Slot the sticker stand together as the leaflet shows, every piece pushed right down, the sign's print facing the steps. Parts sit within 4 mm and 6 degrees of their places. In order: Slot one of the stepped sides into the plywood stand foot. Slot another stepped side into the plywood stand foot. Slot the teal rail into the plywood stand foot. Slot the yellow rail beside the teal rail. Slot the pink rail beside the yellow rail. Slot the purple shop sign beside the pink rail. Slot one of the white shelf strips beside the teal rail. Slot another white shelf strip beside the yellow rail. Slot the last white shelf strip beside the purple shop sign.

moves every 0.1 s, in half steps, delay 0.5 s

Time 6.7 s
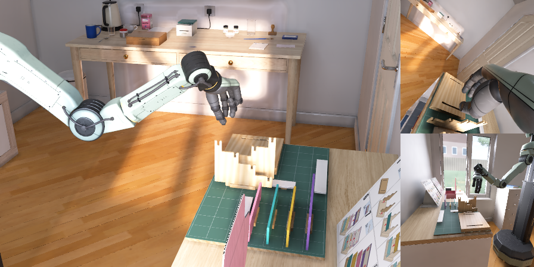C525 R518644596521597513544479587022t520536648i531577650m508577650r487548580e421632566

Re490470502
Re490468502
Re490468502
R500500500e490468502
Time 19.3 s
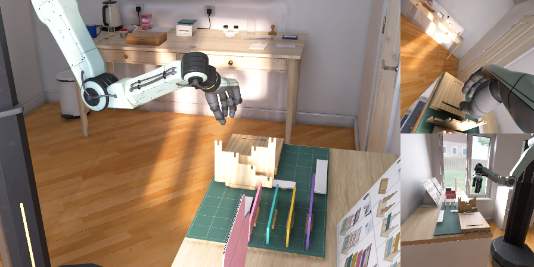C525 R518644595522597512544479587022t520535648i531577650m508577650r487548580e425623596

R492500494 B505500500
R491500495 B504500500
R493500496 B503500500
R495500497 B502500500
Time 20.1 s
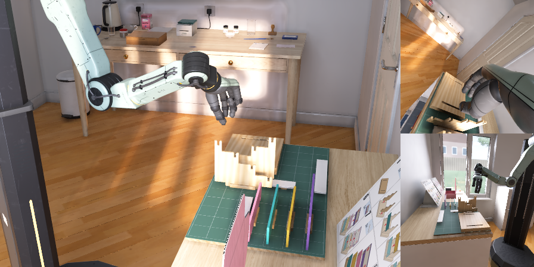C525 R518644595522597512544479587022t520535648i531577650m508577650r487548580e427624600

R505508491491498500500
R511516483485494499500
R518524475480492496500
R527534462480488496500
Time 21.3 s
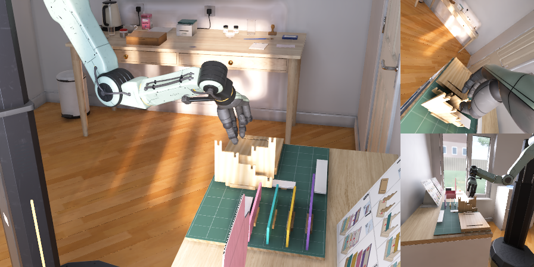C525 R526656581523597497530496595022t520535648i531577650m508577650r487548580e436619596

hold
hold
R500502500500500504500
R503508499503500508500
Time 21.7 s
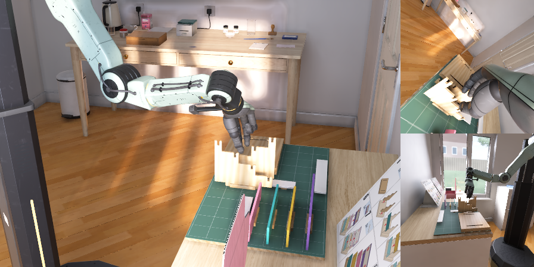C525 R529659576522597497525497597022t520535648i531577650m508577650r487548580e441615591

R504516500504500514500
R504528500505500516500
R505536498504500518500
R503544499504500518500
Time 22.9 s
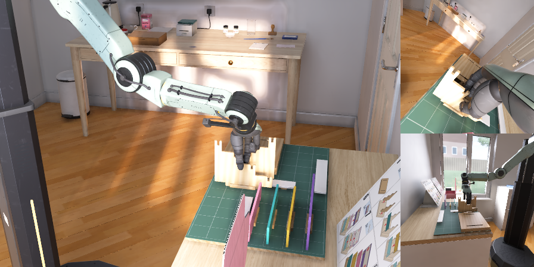C525 R529674577501600503525497597022t520535648i531577650m508577650r487548580e452605586

hold
hold
Rt500503500i500497500m500497500
Rt500505500i500495500m500495500
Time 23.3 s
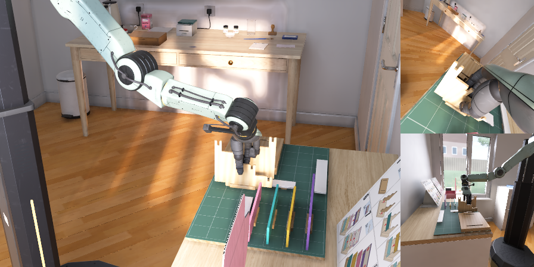C525 R530677576501600504525496597022t520535648i531577650m508577650r487548580e454603585

Ri500495500
Rt500504500i500495500m500495500
Rt500504500i500495500m500495500
Rt500504500i500495500m500495500
Rt500504500i500495500m500495500
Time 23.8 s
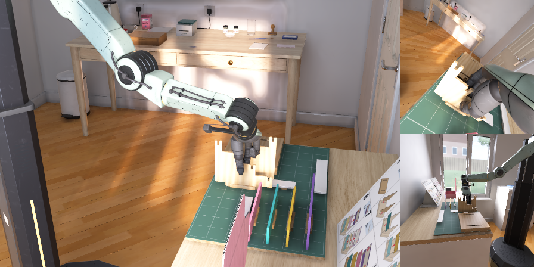C525 R530677577501600504525496597019t520537649i531575650m508576650r487548580e454603586

Rt500504500i500494500m500495500
Rt500499500i500498500m500495500
Rt500506498i499497498m500498498r500500499
Rt501513495i498495497m500497497r500500496
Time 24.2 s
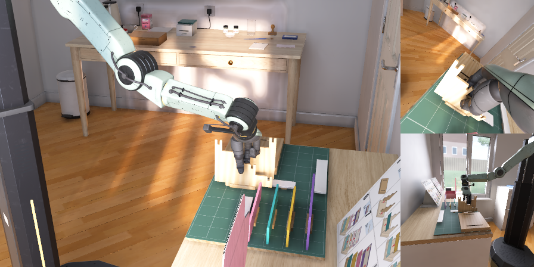C525 R530677577501600504525496597008t520542649i531569650m508569650r487548580e454603586

R500502500t502519493i498494497m500495496
R500498500r500500496
R500492500t502515495i499492497m499493497r500500497
R500482500r500500497
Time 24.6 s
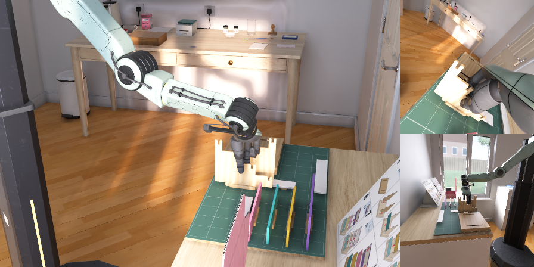C525 R530677577501600504525496597003t520542649i531565651m508565651r487548580e454603586

R500468500r500500497
R497450501r500501497
R499432502r500501497
R500424500500502500500
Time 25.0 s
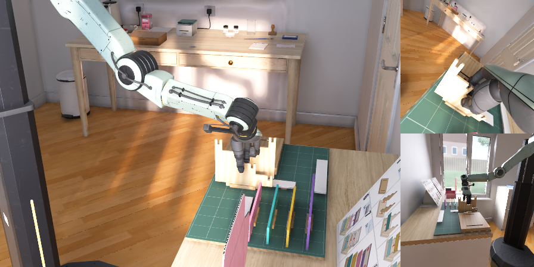C525 R530677577501600504525496597001t520546648i530566650m509566649r487548575e454603586

R501426503499508502500r500501497
R502442505499514502500
R503462508500520500500
R503480511501528498500r499502499
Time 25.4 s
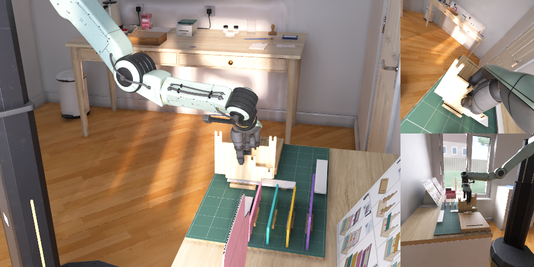C525 R530668577501600503525496597001t520545648i531565650m508565649r487549572e452605586

R503492511501534498500
R502498513500536500500
R502500513500536500500
R504500514499536497500
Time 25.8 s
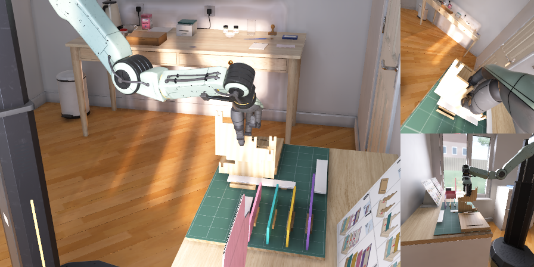C525 R530654577502600502533497594001t520545648i531565650m508565649r487550568e450607588

R504500514499536497500
R502500513498534499500
R503500511498534499500
R504500514501536498500
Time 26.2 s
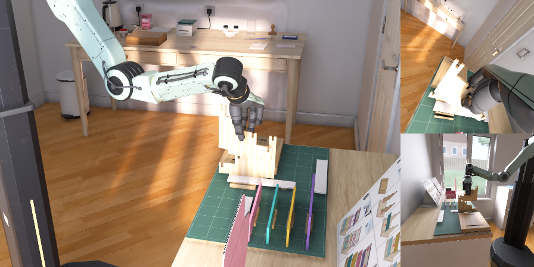C525 R531652580503600502556497583001t520545648i531565650m508565649r486552568e444613591

R504500514501536498500
R505500512499536497500
R504500514501536498500
R502500513501534498500
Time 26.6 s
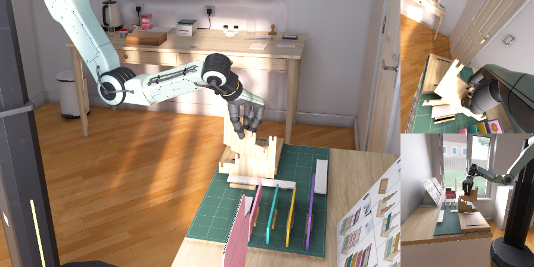C525 R532652582504600500577497564001t520545648i531565650m508565649r486552568e437619597

R503498511501534498500
R504500514501536498500
R504500514501536498500
R504500514501534498500
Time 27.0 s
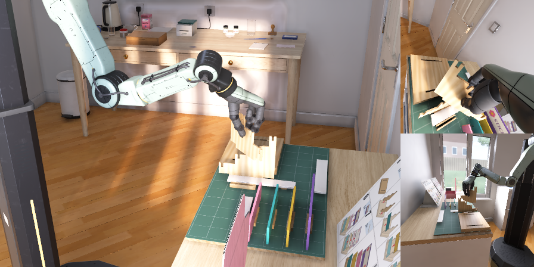C525 R533652585505600499591496540001t520545648i531565650m508565649r486552568e432623602

R502500513501534498500
R503500511503536499500
R505498512503536499500
R504500514500536500500
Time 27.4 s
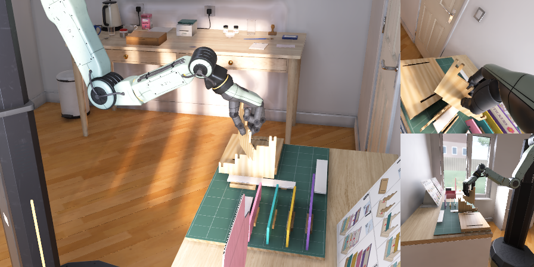C525 R534652588505600499599495514001t520545648i531565650m508565649r486552568e427626608

R504500514500536500500
R504500514500534500500
R505500512502534501500
R505500512502536501500
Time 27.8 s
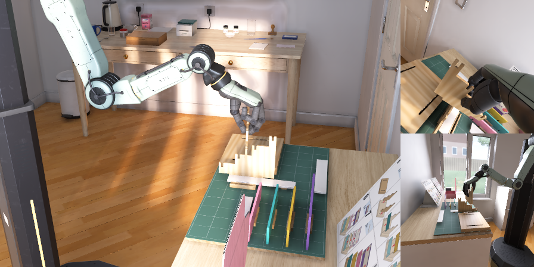C525 R535652590506600500599494486001t520545648i531565650m508565649r486552568e424628612

R504500514502536501500
R504498514502536501500
R505498512500534500500
R505500512500534500500
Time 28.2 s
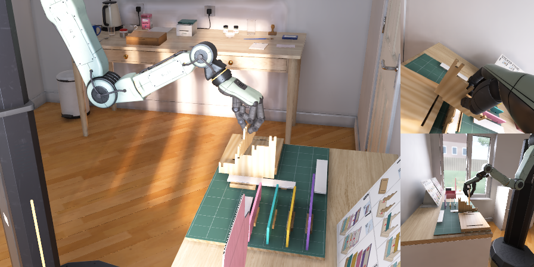C525 R536652593506600499591494460001t520545648i531565650m508565649r486552568e424628616

R504500514502536501500
R505498512502536501500
R505498512502534501500
R504500514502534501500
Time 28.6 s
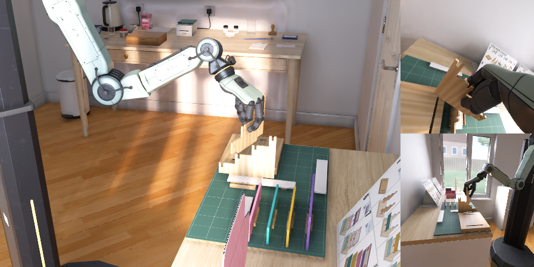C525 R537652596505600499576495436001t520545648i531565650m508565649r486552568e427627619

R504500514499536502500
R505500512499536502500
R505498512499536502500
R504498514499536502500
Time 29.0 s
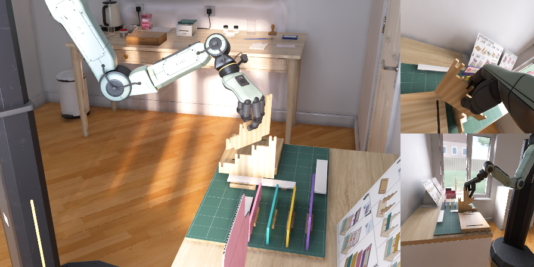C525 R538652598505600499556496417001t520545648i531565650m508565649r486552568e432625622

R505500512501534503500
R505500512501534503500
R505500512501536503500
R505502512499536502500
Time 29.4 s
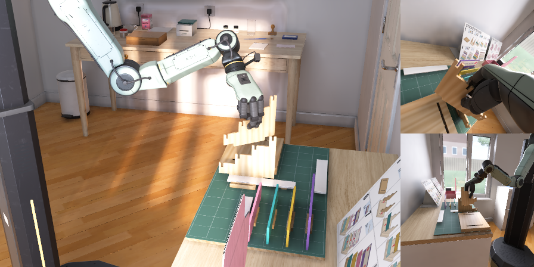C525 R539652601504600498531497405001t520545648i531565650m508565649r486552568e440621625

R505506512499532502500
R503518511499526502500
R503534508499522502500
R502546505501514503500
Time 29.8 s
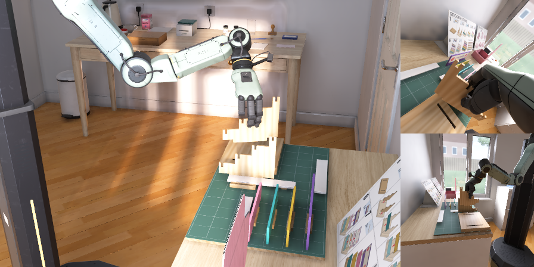C525 R540652604502600497504497400001t520545648i531565650m508565649r486552568e449616628

R501550503502506501500
R500544500
R500528500
R500514500
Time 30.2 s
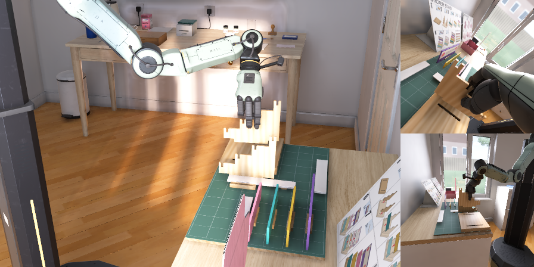C525 R541654606500600496482496402001t520545648i531565650m508565649r486552568e457609630

hold
hold
hold
hold
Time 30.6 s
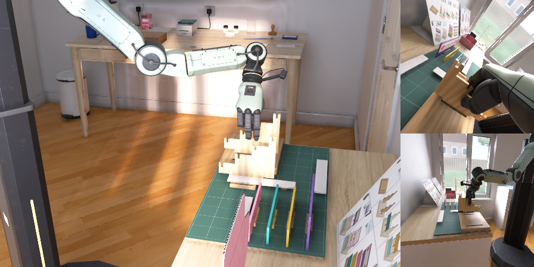C525 R541666607499600496475496403001t520545648i531565650m508565649r486552568e459607630

hold
R497500501498500499500
R497502501497502496500
R496506500496502495500
R493508501494500495500
R493508501494500495500
R493510501494502495500
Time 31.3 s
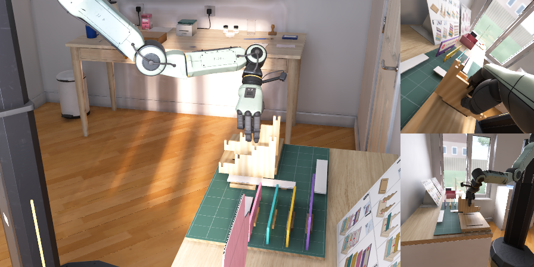C525 R541667607499600496476496403001t520545648i531565650m508565649r486552568e459607630

R495510502496500495500
R497510501497500496500
R497510501
R497508501
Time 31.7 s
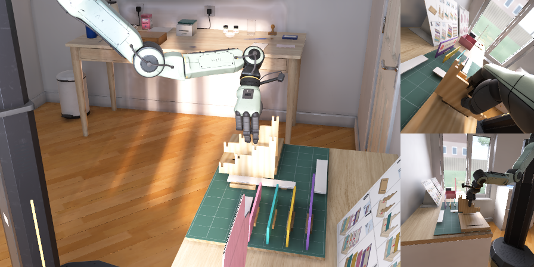C525 R540668607502600493475494403001t520545648i531565650m508565649r486552568e457609631

R497506501501500503500
R500506500502500505500
R504508500501500507500
R507508499503500508500
